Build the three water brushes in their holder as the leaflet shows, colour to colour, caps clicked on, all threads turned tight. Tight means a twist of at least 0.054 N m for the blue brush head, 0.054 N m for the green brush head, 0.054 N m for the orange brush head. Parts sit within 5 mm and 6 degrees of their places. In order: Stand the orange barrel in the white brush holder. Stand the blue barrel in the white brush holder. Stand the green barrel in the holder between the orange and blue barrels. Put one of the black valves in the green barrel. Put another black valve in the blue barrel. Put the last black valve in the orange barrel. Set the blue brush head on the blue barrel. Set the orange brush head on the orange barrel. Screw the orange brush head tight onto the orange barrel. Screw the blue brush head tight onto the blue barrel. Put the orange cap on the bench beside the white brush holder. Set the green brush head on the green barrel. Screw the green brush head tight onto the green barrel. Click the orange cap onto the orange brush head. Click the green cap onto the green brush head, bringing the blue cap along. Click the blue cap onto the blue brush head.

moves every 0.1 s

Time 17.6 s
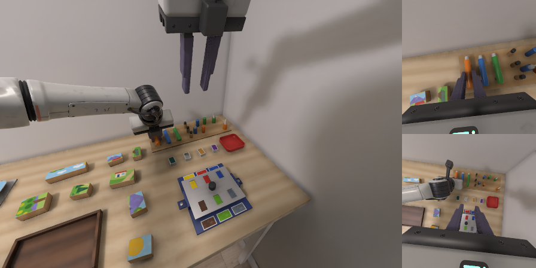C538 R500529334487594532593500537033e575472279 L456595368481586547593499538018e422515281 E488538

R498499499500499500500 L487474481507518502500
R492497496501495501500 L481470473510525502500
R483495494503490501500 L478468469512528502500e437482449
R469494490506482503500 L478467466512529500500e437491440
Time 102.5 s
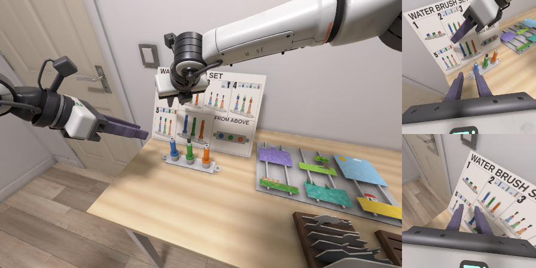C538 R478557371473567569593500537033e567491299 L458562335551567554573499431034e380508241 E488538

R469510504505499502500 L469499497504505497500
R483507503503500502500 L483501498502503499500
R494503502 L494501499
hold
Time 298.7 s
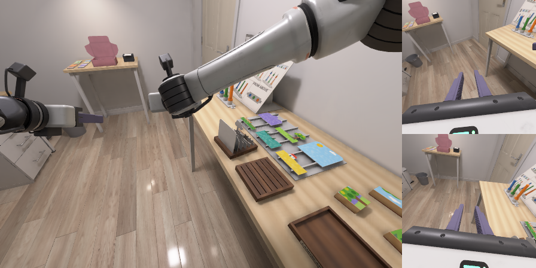C538 R479558371478550584597501525033e558490298 L415562354501557582600500499033e373525236 E488538

R501500500 L501500500 B500500446
B500500442
B500500439
B500500435
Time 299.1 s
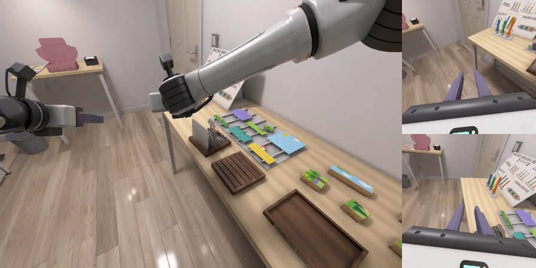C538 R479558371478550584597501525033e558490298 L416562354501557582600500499033e373524236 E488538

B500500431
R501500500 B500500428
L501500500 B500500426
B500500423
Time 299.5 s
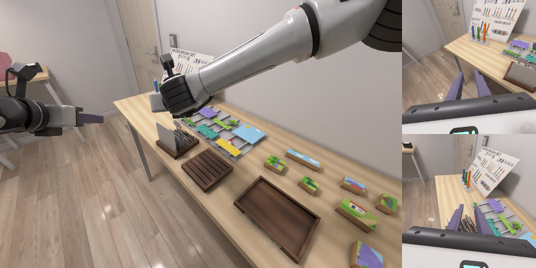C538 R479558371478550584597501525033e559490298 L416562354501557582600500499033e373524236 E488538

B500500421
R500500500500501500500 B500500419
B500500417
B500500416
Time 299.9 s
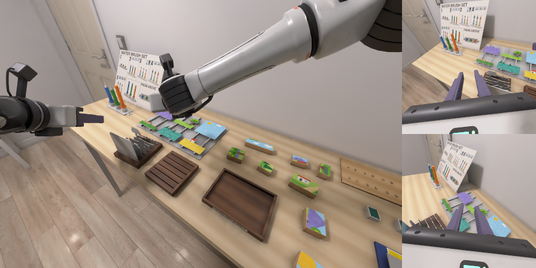C538 R479558371479550584597501524033e561490296 L416562354501557582600500499033e374524240 E488538

B500500416
B500500415
B500500414
B500500414
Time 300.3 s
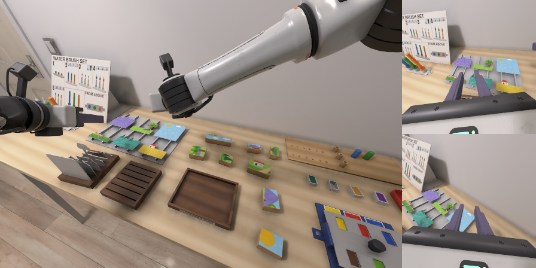C538 R479558371479550584597501524033e558490298 L416562354501557582600500499033e373524236 E488538

B500500415
B500500417
B500500418
B500500419
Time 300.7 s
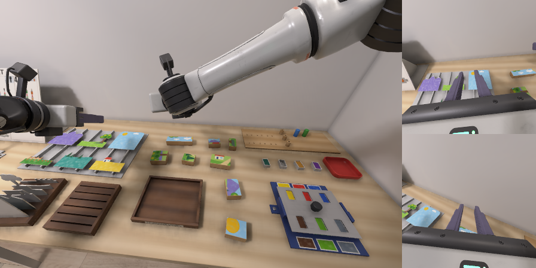C538 R479558371479550584597501524033e558490298 L416562354501557582600500499033e373524236 E488538

B500500420
B500500423
B500500426
B500500429
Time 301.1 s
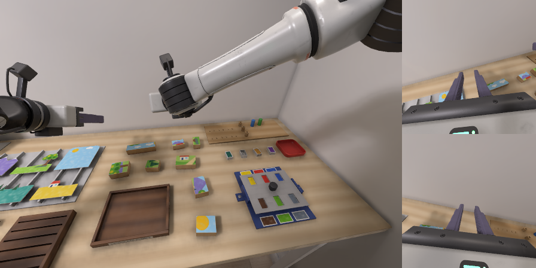C538 R479558371479550584597501524033e558490298 L416562354501557582600500499033e373524236 E488538

B500500431
B500500435
B500500439
B500500443
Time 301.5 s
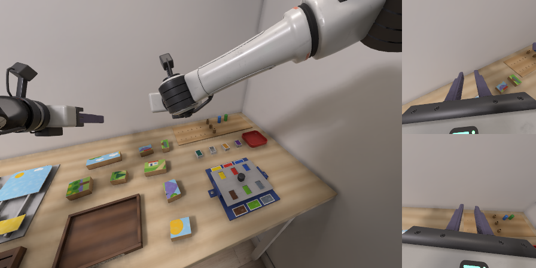C538 R479558371479550584597501524033e558490298 L416562354501557582600500499033e373524236 E488538

B500500447
L499500500 B500500451
R499500499 B500500455
B500500460
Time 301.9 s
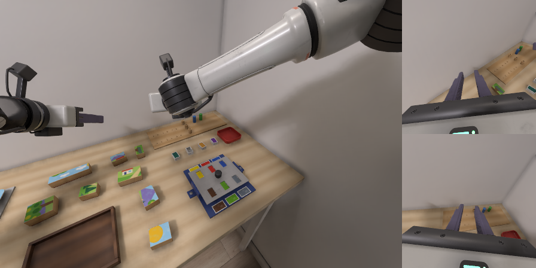C538 R479558371479550584597501524033e558490298 L415562354501557582600500499033e373525236 E488538

B500500466
B500500471
L499500499 B500500476
R499500500 B500500481
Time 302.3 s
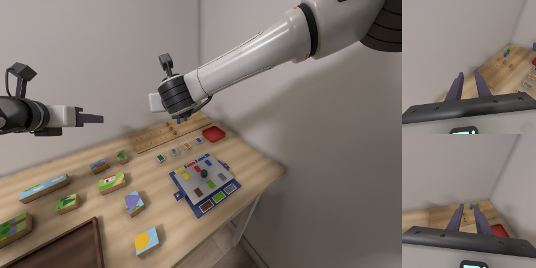C538 R479558371479550584597501524033e558490298 L415562354500557582600500499033e373525236 E488538

B500500486
R499500500500499500500 B500500492
hold
hold
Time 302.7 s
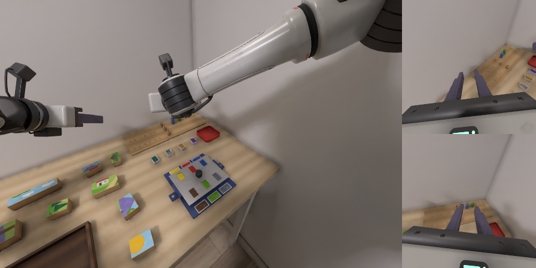C538 R478558371478550584597501525033e558491298 L415562354501557582600500499033e373525236 E488538

R500499500 L501500501500500500495
R502495501 L507501504
R504489502 L515503508
R510481505 L526508516501500500500
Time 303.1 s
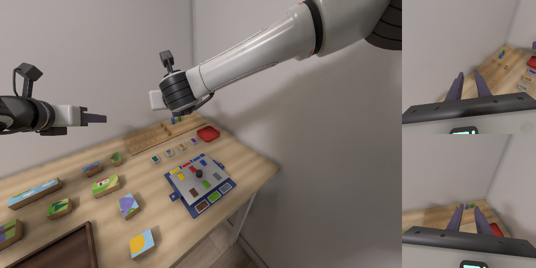C538 R479556372478550584597501525033e560490298 L418563355501557582600500499032e374524239 E488538

R516474507 L536513522502500500500
R520472509500500499500e520488490 L542517525502500500500e521503540
R521474509e519489490 L543518526502500500500e525505541
R516483507 L543519527502500500500e528509540
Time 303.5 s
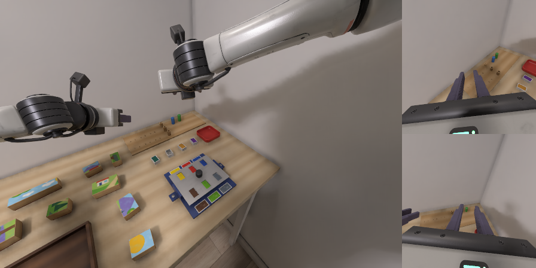C538 R487544375478550584597500525033e568485294 L436570366501555584600500499028e383526256 E488538

R510493505 L542520527502500500500e531510538
R505498503 L541520527502500500500
L541520527502500500500
L540521529503500500500
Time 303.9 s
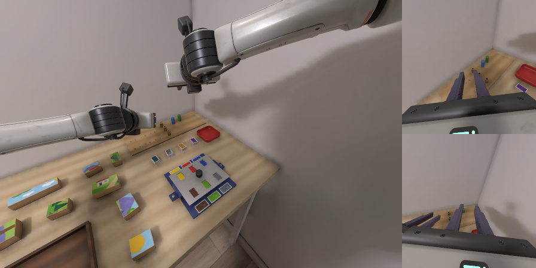C538 R490542376478550584597500525033e571485293 L454578378500553585600500499028e398531271 E488538

L538522530e539516527
L531520529502500499500e538514522
L523517527
L511515521501501500500
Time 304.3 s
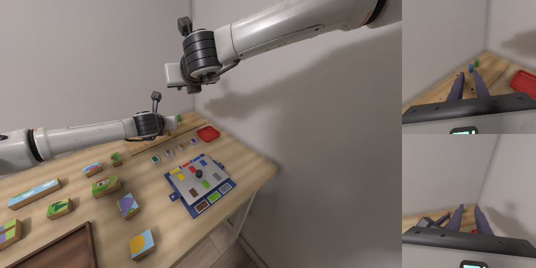C538 R490543376478550584597500525033e570485293 L467587389500551586600500500028e414538281 E488538

L502509516
L498504508501500500500
hold
L500500500
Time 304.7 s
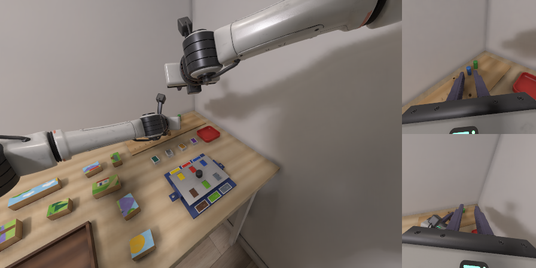C538 R490543376478550584597500525033e570485293 L469590395501550587600500499028e418541283 E488538

hold
L499501501
L499503505
L500506511
L501509516
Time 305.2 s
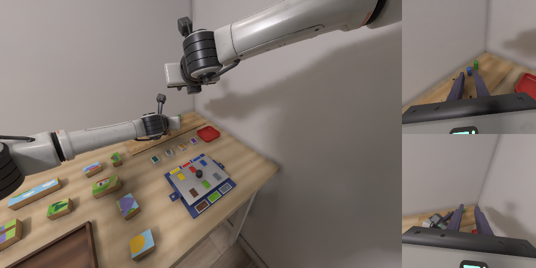C538 R490543376478550584597500525033e571485293 L469592397501550587600500499028e420542283 E488538

L500510518
L500509515
L500507511500500500472
L500504507
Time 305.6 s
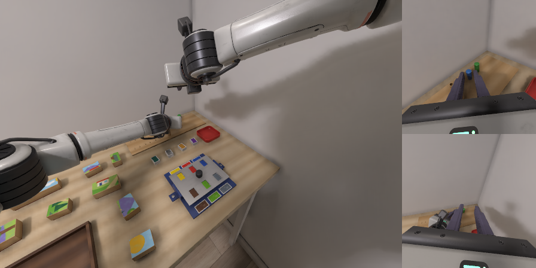C538 R490543376478550584597500525033e570485293 L469596404501550587600500499028e426545285 E488538

hold
L500500501
hold
hold
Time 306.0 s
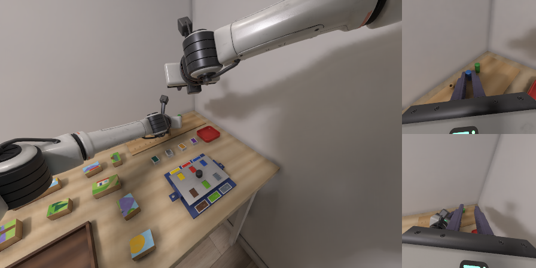C538 R490543376478550584597500525033e570485293 L469596405501550587600500499016e427545285 E488538

hold
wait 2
L500493500
R500500500500500500494 L499484498500501500500
R498504503 L493478489500503500500
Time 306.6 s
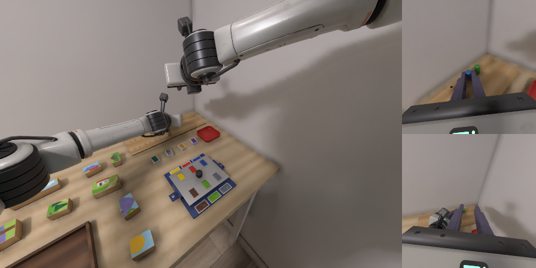C538 R490543376478550584597500525033e570485293 L469593404501550587600500499016e426543285 E488538

R496511507e498512510 L486477478500505500500e462479489
R493523512e495523518 L480475469500507500500
R492534517e490526519 L478474463499509500500
R490540519e484526518 L477473461499509500500
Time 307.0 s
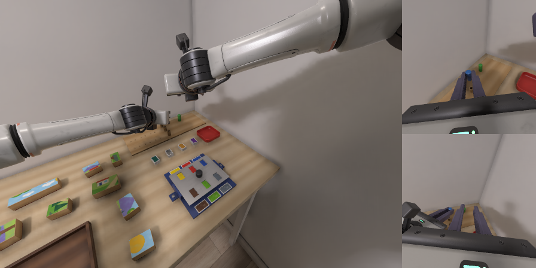C538 R487552381479551584597500525027e568492299 L461581392510550586599500489016e406534277 E488538

R489542520e482527517 L476473460499509500500
R489543520e485534518 L476474460499509500500
R490544520e488540518 L476475460499509500500
R491543520 L476476460500509500500
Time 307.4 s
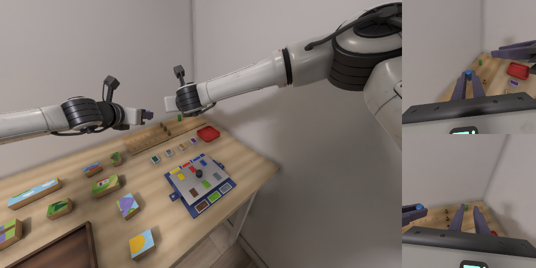C538 R483568389479551584597500525027e561507307 L452571377519550584597500478016e388526261 E488538

R490541520 L476476459500509500500
R490537519 L476477460499509500500
R492531517 L478479463499508500500
R495520515 L483486471500506500500
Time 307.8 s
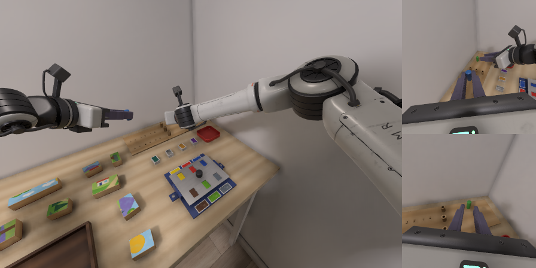C538 R479586398479551584597500525027e554521311 L442561359530550581594500465016e376521242 E488538

R496510513 L489492481500504500500
R498504508e494503499 L495498491
L498500498
hold
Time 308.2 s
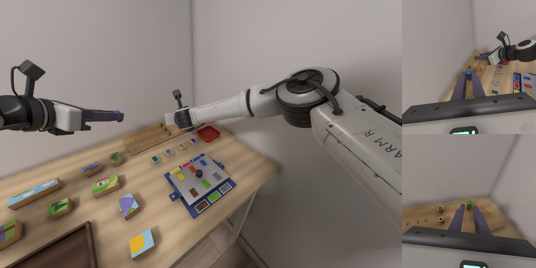C538 R478590402478550584597500525027e551524311 L438558352534550580592500461016e373521236 E488538

hold
hold
L500500500
R499501503
R499504508
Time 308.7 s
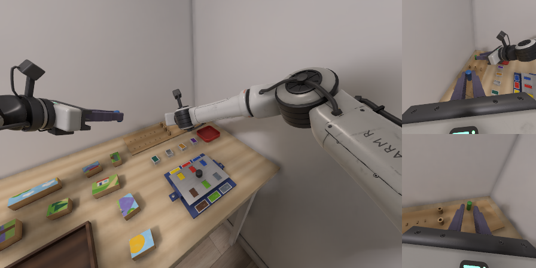C538 R478590403478550584597500525027e550524311 L437558352534550580592500461016e373521236 E488538

R497508513
R496510517
R495510516
R497507513
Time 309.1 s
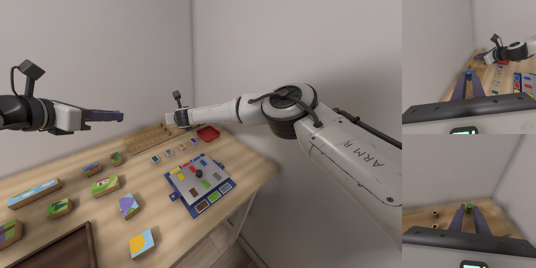C538 R476594410479550584597500525027e545531310 L437558352533550580592500461016e374521236 E488538

R498505509501500500472
R499503505
R499501502
hold
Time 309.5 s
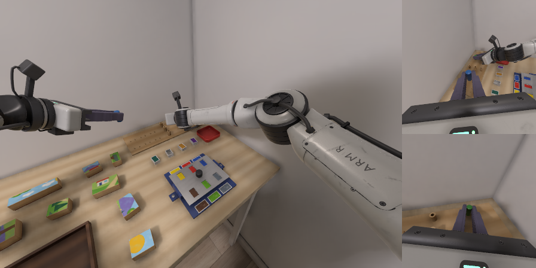C538 R475595412479550584597500525016e543534310 L437558352534550580592500461016e373521236 E488538

hold
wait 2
R500492500
R501484499
R501477490
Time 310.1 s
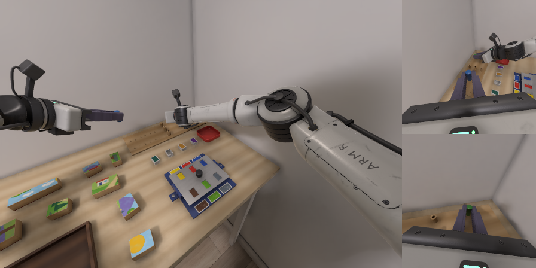C538 R476592412478550584597500525016e544531310 L437558352534550580592500461016e374521236 E488538

R501472480
R502468471
R503465466
R503465464
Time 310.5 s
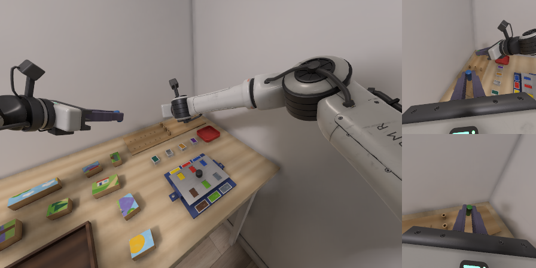C538 R476579400478549584597500525016e553518310 L437558352534550580592500461016e373521236 E488538

R503465463
R502466462e515467490
R502466462e512469489
R503468463e511472488
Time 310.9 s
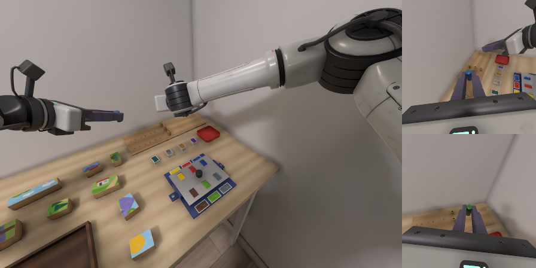C538 R477564384478549584597500525016e560505306 L437558352534550580592500461016e373521236 E488538

R503472466e509475488
R502480474
R501490482
R500496492
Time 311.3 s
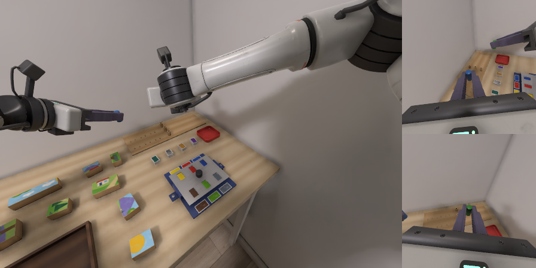C538 R478555372478550584597500525016e563497302 L437558352534550580592500461016e373521236 E488538

R500499498
hold
hold
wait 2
B500500502
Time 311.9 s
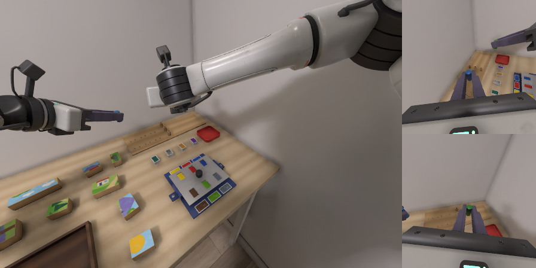C538 R478554371479550584597500525016e563496302 L437558352534550580592500461016e373521236 E488538

B500500507
B500500513
B500500518
B500500523
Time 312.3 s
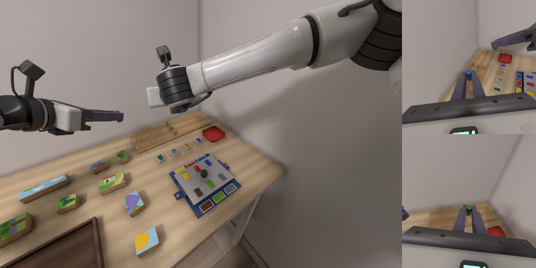C538 R478554371479550584597500525016e564497302 L437558352534550580592500461016e374521237 E488538

R499500499 L499500500 B500500528
B500500534
R499500500 B500500539
R499500500 B500500543
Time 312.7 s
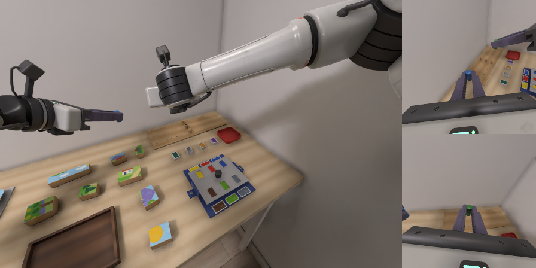C538 R478554371479550584597500525016e564497301 L437558352534550580592500461016e374522238 E488538

L500500499 B500500547
B500500552
B500500556
L499500500 B500500560
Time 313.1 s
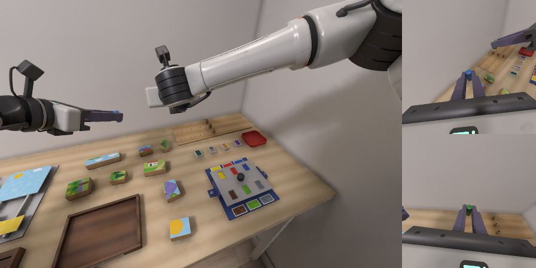C538 R478554371479550584597500525016e564497301 L437558352534550580592500461016e374522238 E488538

B500500563
B500500567
R499500500 B500500570
B500500573
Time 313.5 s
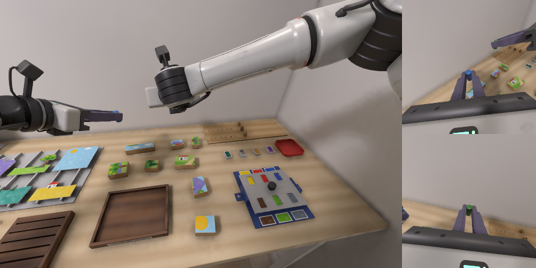C538 R478554371479550584597500525016e565497301 L437558352534550580592500461016e374522239 E488538

B500500576
B500500578
B500500580
B500500582
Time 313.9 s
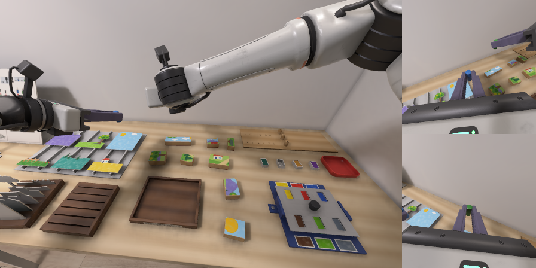C538 R478554371479550584597500525016e565497300 L437558352534550580592500461016e374522239 E488538

R500499499500499500500 B500500584
B500500584
B500500585
B500500586
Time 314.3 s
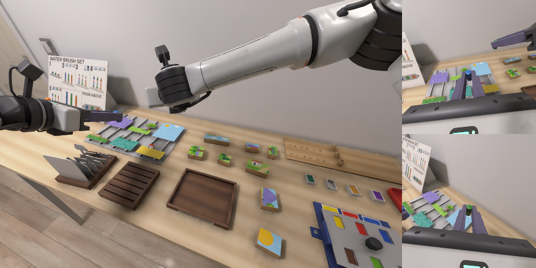C538 R478554371478550584597500525016e565497300 L437558352534550580592500461016e374522240 E488538

B500500586
B500500585
R500500500 B500500584
B500500584
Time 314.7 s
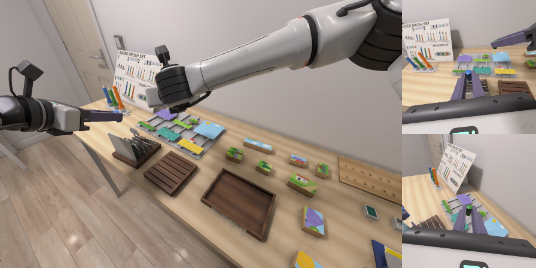C538 R478554371478550584597500525016e565497300 L437558352534550580592500461016e374522239 E488538

B500500583
B500500581
B500500579
B500500577
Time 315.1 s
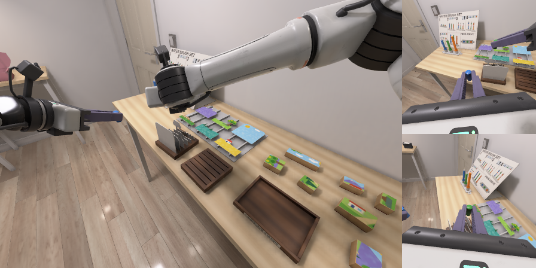C538 R478554371478550584597500525016e565497300 L437558352534550580592500461016e374522239 E488538

B500500575
B500500572
B500500569
B500500566
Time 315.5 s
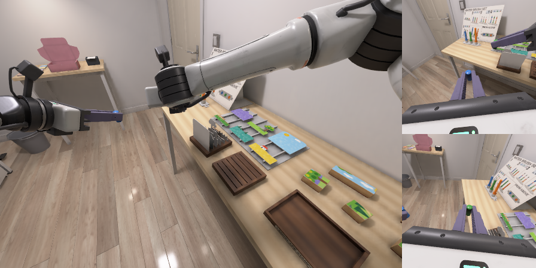C538 R478554371478550584597500525016e565497301 L437558352534550580592500461016e374522239 E488538

R501500500 B500500562
B500500558
B500500554
B500500550
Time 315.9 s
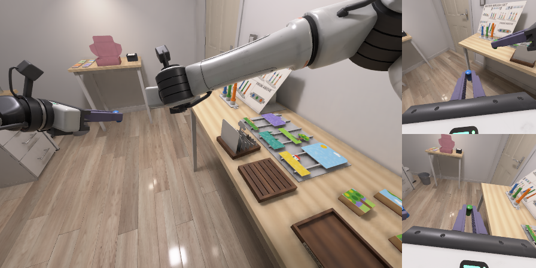C538 R478554371478550584597500525016e564497301 L437558352534550580592500461016e374522238 E488538

B500500546
L501500500 B500500541
B500500536
R501500500 B500500531
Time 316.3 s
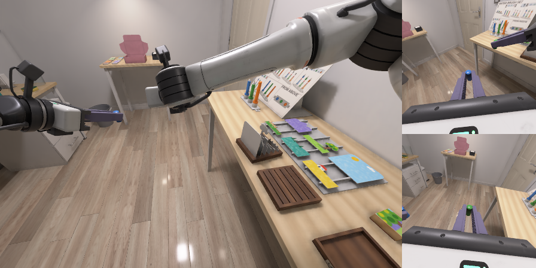C538 R478554371478550584597500525016e563497302 L437558352534550580592500461016e373522235 E488538

B500500526
B500500521
L501500501 B500500516
R501500501 B500500511
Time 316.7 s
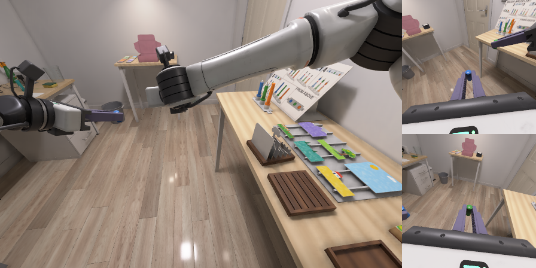C538 R478554371478550584597500525016e563497302 L437558352534550580592500461016e373522235 E488538

hold
hold
hold
B502500500
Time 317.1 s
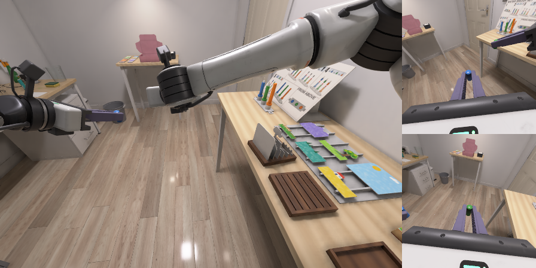C538 R478554371478550584597500526016e563497302 L437558352534550580592500461016e373522236 E488538

B507500501
B514500500
B522500500
B529500500
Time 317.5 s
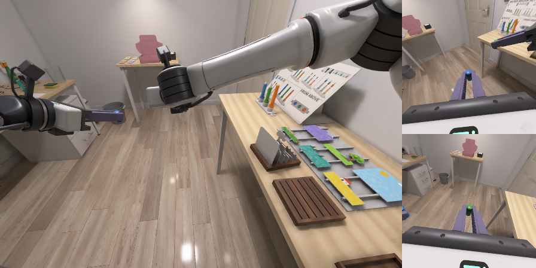C538 R478554371478550584597500526016e563497302 L437558352534550580592500461016e373522236 E488538

B535500500
B540500499
B546500499
B552500499
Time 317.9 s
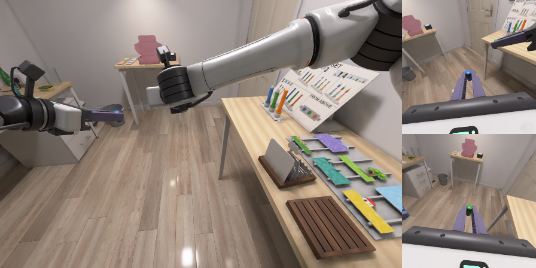C538 R478554371478550584597500526016e564497300 L437558352533550580592500461016e374522233 E488538

B557500499
B561500499
B564500499
B566500499
